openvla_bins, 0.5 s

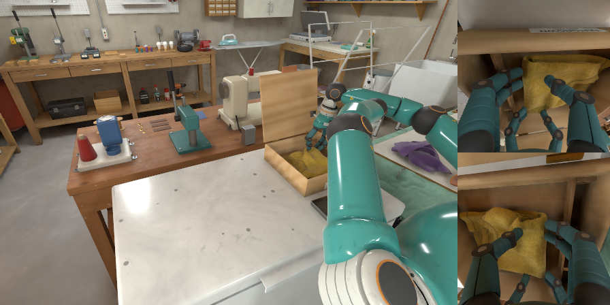R 358 -25 1010, -16 85 51, 90 -9 42, 34, tips 0 -26 145, 12 25 146, -12 25 146. L 409 35 918, -22 73 65, -91 7 -40, 34, tips 0 26 146, 12 -25 147, -12 -25 147. Base. Camera 1424, 0 -85 -53

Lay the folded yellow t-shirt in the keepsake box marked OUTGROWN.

128 104 113 133 136 118 70 128 128 128 128 128 128 128 128 128 128 105 110 134 137 120 69 128 128 128 128 128 128 128 128 128 128 128 128
